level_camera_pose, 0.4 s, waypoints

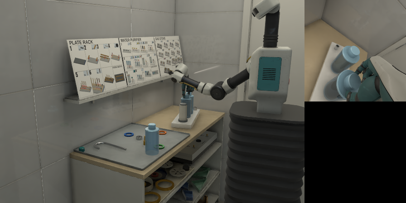R 245 455 2053, 0 100 0, 58 0 81, 26, tips 17 19 125, 15 76 125, 7 44 66, -10 42 58, -22 40 52. Base. Camera 654, 0 24 97, 100 0 0
R561614763500600500558500581026t500500500i500500500m500500500r500500500l500500500 B500500500

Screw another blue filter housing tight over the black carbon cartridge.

R562614763500600500470500595026i500499500m500500503r500499503l501498502
